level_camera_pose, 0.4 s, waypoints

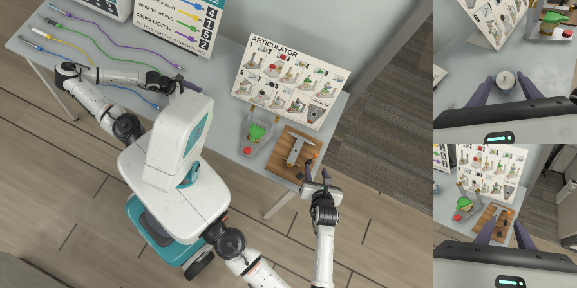R 419 1221 377, 16 64 75, 98 0 -21, 52. L -5 1382 749, 71 70 11, 15 0 -99, 72. Base. Camera 1426, 5 93 36, 100 -5 0
R605805344516564575598500479052 L499845437571570511515500401072 B500500500

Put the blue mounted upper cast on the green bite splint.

L499845437570570511516500401032
